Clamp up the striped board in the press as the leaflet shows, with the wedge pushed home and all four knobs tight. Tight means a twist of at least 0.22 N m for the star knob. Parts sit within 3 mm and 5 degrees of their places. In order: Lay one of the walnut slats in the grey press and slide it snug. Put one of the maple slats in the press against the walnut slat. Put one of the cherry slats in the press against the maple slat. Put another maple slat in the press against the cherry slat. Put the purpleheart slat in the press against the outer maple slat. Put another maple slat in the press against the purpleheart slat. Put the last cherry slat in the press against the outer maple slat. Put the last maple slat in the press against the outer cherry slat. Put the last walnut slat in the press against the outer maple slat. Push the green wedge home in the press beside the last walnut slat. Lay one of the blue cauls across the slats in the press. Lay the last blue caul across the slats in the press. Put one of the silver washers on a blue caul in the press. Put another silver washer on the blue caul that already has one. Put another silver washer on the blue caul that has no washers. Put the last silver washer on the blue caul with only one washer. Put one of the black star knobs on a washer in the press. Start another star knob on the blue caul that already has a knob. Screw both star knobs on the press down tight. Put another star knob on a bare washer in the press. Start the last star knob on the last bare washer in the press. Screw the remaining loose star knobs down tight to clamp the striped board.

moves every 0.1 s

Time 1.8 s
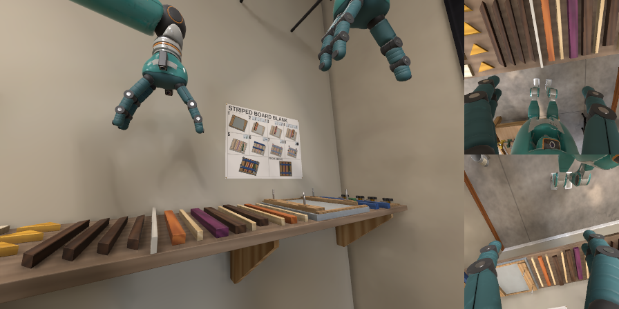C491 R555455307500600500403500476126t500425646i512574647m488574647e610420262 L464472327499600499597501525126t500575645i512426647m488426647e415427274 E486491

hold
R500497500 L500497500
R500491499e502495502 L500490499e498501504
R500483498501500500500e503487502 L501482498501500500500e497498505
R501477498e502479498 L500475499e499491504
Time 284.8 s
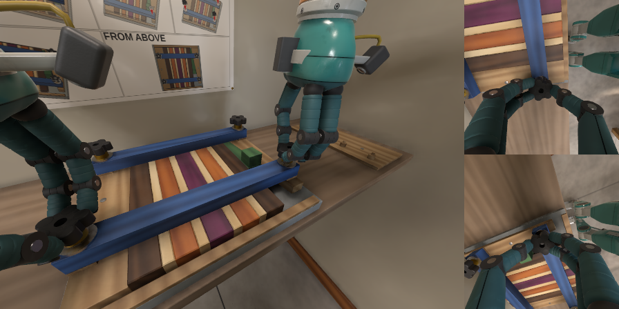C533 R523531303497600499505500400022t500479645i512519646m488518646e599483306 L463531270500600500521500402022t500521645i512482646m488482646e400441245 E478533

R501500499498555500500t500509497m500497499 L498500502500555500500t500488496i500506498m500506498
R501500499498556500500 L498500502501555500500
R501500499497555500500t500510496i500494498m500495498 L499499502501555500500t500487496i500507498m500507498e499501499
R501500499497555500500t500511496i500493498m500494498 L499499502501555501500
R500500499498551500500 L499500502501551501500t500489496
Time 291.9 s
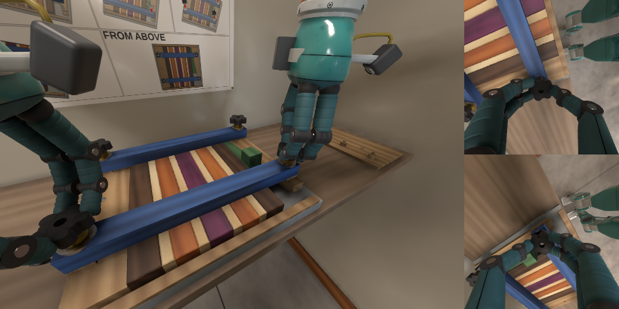C533 R523531303497600500486499401021t500479645i512518646m488518646e599483306 L463531270501600500499500400021t500520645i512482645m488482646e400441245 E478533

R500500499497556500500 L498499501501555501500t500488496e499501500
R500500499497555500500 L499499501501555501500t500489496m500506498
R500499499497556500500t500508498i500495499m500496499 L499499502501556500500t500488496
R500499499498552500500t500509497i500494498m500495498 L499499502500552500500e499501499
R500499499499532500500i500493498m500494498 L499499501500533500500t500487495i500508497m500508497
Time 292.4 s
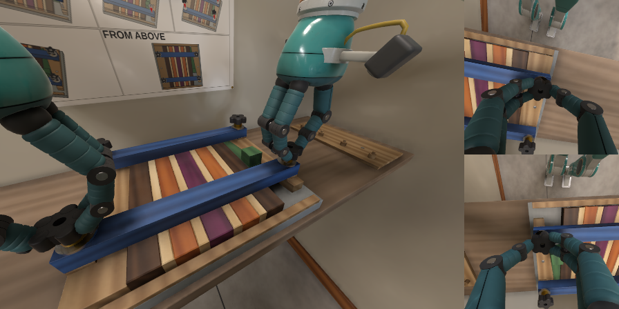C533 R524531303497600499408497460022t500480645i512519647m488519646e599486305 L463531270500600500415500447021t500519644i512481645m488481646e399443245 E478533

R499500499499512500500 L500499501
Rt500508497i500494498 L500499501501502500500
Rt500507497i500495498m500495498
Rt500508497
Rt500506498i500496499m500496499 Lt500491497i500507498m500506498
R500500499500498501500t500502500i500499500m500499500 L500499501500498500500t500497499i500502499m500502499
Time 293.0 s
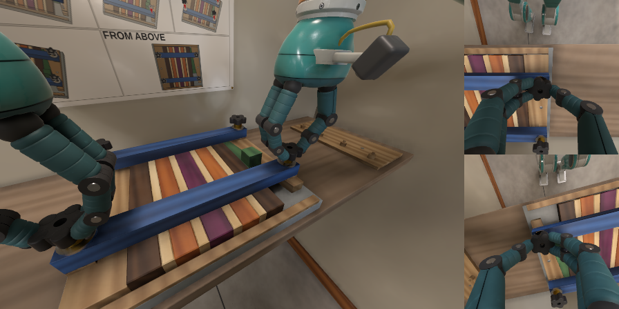C533 R524531303497600499405497470022t500479645i512518646m488518646e598486305 L463531270500600500410500457021t500519644i512481645m488481646e399443245 E478533

R500500499500496501500t500499500i500501500m500501500 L500499501500496500500t500501500i500499500m500499500
R499500499500493500500t500498500i500502500m500502500 L500500501500493500500t500502500i500498500m500498500
R499500499501487500500t500497500i500504500m500504500 L500500501500487500500t500503500i500496500m500497500
R500500500501472500500t500496500i500505500m500505500 L500500501500472500500t500504500i500495500m500496500
R501501500502456500500t500491500i500510500m500511500 L500499501500456500500t500510500i500489501m500490500e501497500
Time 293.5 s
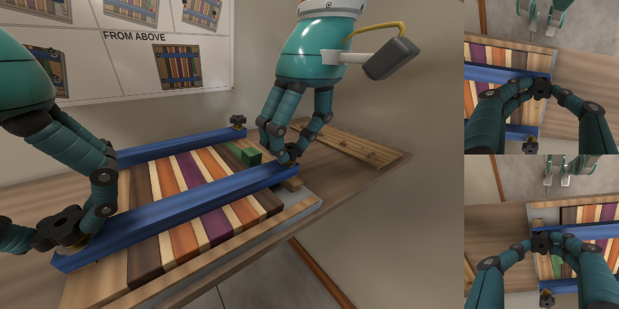C533 R523531303497600499414497448030t500475645i512522647m488522646e598486306 L463531271500600500422500437029t500523645i512477645m488478646e399443246 E478533

R500500500502449500500t500490500m500511500 L500500500500449500500t500508500i500489501
R500500500502448500500t500493500 L500500500500448499500t500506501i500490501e501496499
R500500500502449500500t500499500m500502500 L500500500500449499500i500498501
R500499500502448500500 L500499500500448499500
R500500500502447500500m500498500 L500500499499448500500i500503500m500500501e501497500
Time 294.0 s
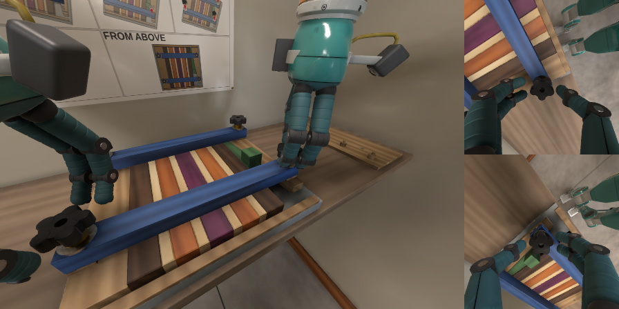C533 R523531303497600499483499401047t500467645i512530647m488532646e599483306 L463531271500600500497500400047t500532646i512467647m488469646e400442245 E478533

R500500501502448501500 L500500500499448500500
R500500501502448501500 L500500500500448500500
R500500500502449500500 L500500500500449499500e501496500
R500499500502448500500e500493502 L500500500500448499500
R500500500502448500500 L500500500500448500500
